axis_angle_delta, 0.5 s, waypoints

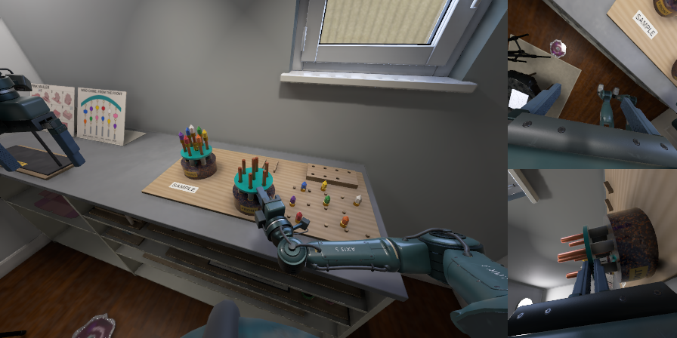R 508 -87 111, 98 17 1, 1 0 -100, 8. L 466 367 296, 0 0 -100, 0 -100 0, 110. Base. Head -8 36. Camera 116 -12 495, 80 -11 -59, -14 -99 0

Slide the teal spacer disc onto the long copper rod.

right position: 0.0 0.0 0.0; gripper: 3.2
left position: 0.0 0.0 0.0
base: 0.0 0.0 0.0
head: -0.1 0.0
